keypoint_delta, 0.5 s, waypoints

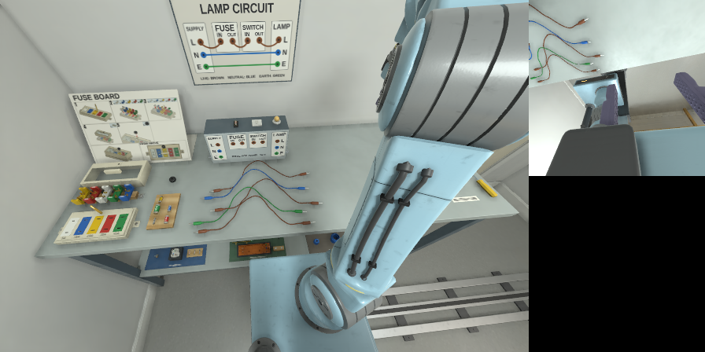R 307 251 449, 0 100 0, 100 0 9, 72. Camera 1479, 0 78 62, 100 0 0

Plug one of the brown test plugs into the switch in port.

R500624500
